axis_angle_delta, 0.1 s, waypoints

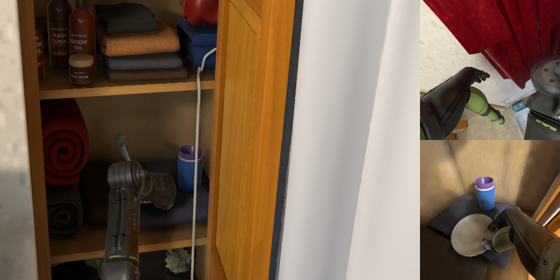R 667 -503 59, 62 8 -78, 14 -99 0, 14, tips 16 26 125, 15 67 126, 6 43 74, -10 40 66, -22 40 59. L 71 364 283, 0 0 -100, -100 0 0, 96, tips 15 12 123, 21 -106 124, 4 -106 125, -13 -107 122, -28 -104 102. Camera -782 -198 923, 86 -27 -43, -27 -96 4

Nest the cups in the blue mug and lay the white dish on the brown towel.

right position: -1.3 0.5 0.0; rotation: 0.33 0.87 0.36 0.3; gripper: 1.4; thumb: -0.1 -0.1 0.0; index: 0.0 0.0 0.0; middle: 0.0 0.0 0.0; ring: 0.0 0.0 0.0; little: 0.0 0.0 0.0
left position: 0.1 0.0 0.0
